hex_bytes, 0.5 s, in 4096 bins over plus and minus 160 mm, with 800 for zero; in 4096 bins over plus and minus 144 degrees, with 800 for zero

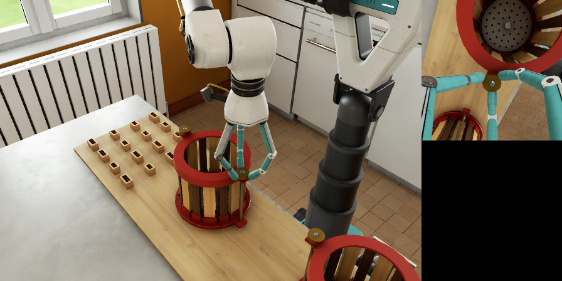R 58 552 583, -1 100 0, 84 1 54, 24, tips 0 -18 199, 17 7 199, -15 10 199. Base. Camera 1635, -1 62 78, 100 2 0

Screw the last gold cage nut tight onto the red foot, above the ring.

7FD7FE8077FF7FE827F388008008007FD8108007FC7EF801800800800
